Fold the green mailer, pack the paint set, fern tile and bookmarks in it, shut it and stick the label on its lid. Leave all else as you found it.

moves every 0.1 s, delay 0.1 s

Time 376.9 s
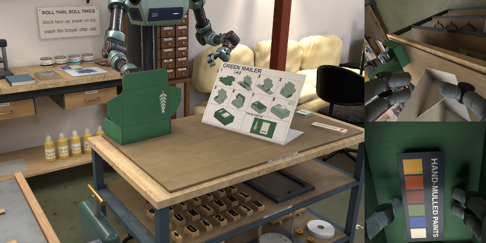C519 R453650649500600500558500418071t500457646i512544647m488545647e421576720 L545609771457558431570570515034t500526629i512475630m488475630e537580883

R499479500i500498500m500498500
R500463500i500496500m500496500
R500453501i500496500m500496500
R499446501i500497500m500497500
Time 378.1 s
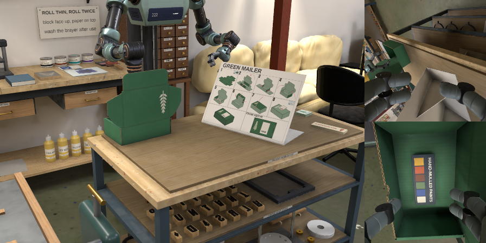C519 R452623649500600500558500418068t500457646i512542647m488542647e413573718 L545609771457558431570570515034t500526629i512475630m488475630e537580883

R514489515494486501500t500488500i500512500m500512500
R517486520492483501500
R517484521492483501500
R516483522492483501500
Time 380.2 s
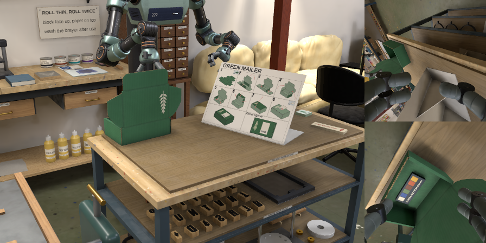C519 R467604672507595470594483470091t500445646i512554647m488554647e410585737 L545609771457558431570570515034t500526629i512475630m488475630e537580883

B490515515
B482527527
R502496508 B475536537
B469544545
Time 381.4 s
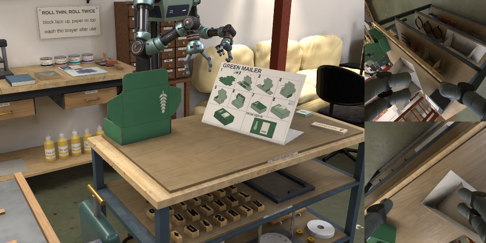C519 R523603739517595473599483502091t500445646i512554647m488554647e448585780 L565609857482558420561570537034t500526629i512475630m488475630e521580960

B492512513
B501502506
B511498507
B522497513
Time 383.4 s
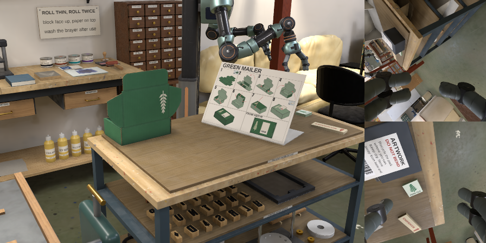C519 R647604742526595483590483541091t500445646i512554647m488554647e560585751 L637609868515558420541570559034t500526629i512475630m488475630e554579945

hold
hold
hold
hold
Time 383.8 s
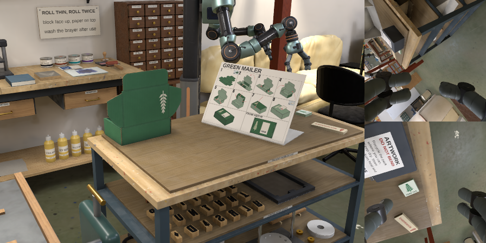C519 R648604743526595483589483542091t500445646i512554647m488554647e562585751 L637609868516558420541570559034t500526629i512475630m488475630e555579945

hold
hold
hold
hold
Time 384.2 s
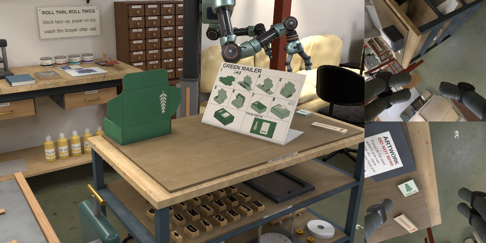C519 R649604743526595483589483542091t500445646i512554647m488554647e563585751 L638609868516558420541570559034t500526629i512475630m488475630e555580944

hold
R498515487499493503500
R498532473498486506500
R496541465498483508500
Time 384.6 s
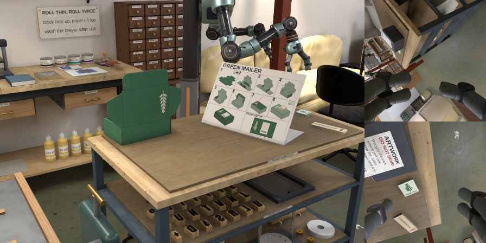C519 R648606742525595483588485545091t500445646i512554647m488554647e562584750 L638609868516558420541570559034t500526629i512475630m488475630e555580944

R496540466498483508500
R495539467498483508500
R496536470497484507500
R497522481498490504500
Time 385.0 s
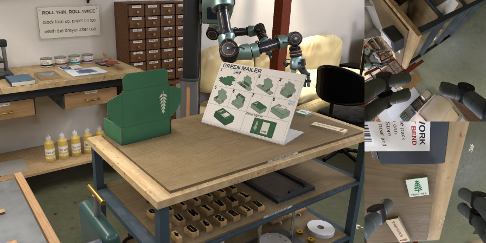C519 R647623727517597486575496566091t500445646i512554647m488554647e559581742 L638609868516558420541570559034t500526629i512475630m488475630e555580944

R498508494499496501500
hold
hold
hold
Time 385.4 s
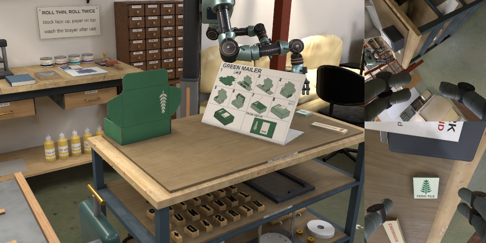C519 R646629722515598486569500572091t500445646i512554647m488554647e559580741 L638609868516558420541570559034t500526629i512475630m488475630e555580944

hold
R500499501
hold
hold
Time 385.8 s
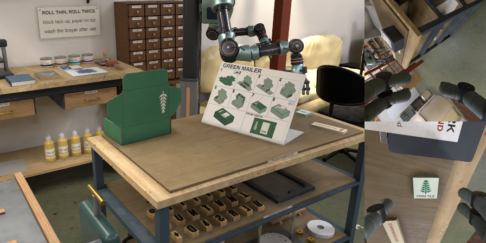C519 R647629722515598486569500572091t500445646i512554647m488554647e559580742 L638609868516558420541570559034t500526629i512475630m488475630e555580944

hold
R505510496500502500500
R510522491500504500500
R512529489500505500500
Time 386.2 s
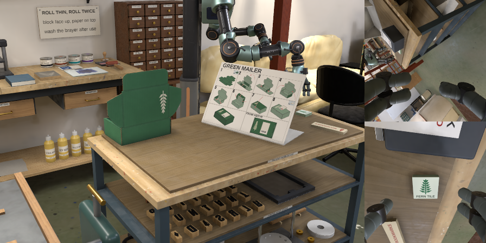C519 R648632721515598486570500571091t500445646i512554647m488554647e560581742 L638609868516558420541570559034t500526629i512475630m488475630e555580944

R509530491500504500500
R505531494
R502529498
R499520499
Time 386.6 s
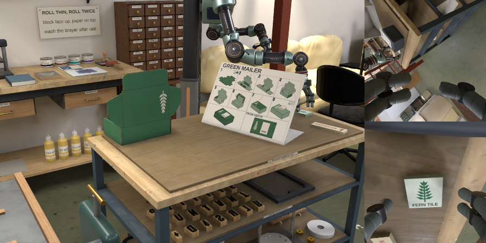C519 R652646718514598485574500568091t500445646i512554647m488554647e567582747 L638609868516558420541570559034t500526629i512475630m488475630e555580944

R498510500
R499503500
hold
hold
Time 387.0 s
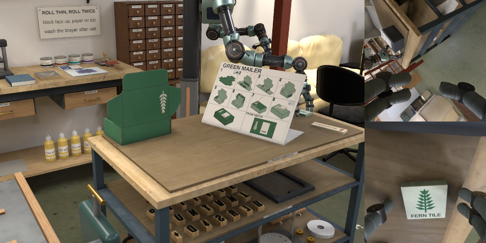C519 R652650718514598485574500568091t500445646i512554647m488554647e568583749 L638609868516558420541570559034t500526629i512475630m488475630e555580944

hold
Rt500510500i500492500m500492500
Rt500513500i500489500m500489500
Ri500489500m500489500
Ri500501500m500488500
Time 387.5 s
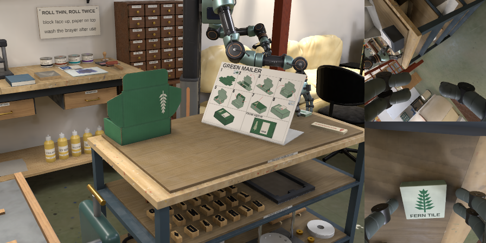C519 R652650718514598485574500568076t500455646i512550647m488546647e568583749 L638609868516558420541570559034t500526629i512475630m488475630e555580944

Rt500503500m500488500
Rt500503500m500488500
Rt500507500m500495500
Rt500503500m500499500
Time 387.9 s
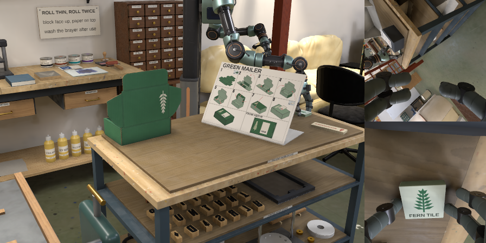C519 R652650718514598485574500568065t500459646i512551647m488533647e568583749 L638609868516558420541570559034t500526629i512475630m488475630e555580944

Rt500503499i500496500m500497499
Rt500506499i500492500m500493498
Rt500509498i500490500m500490498
hold
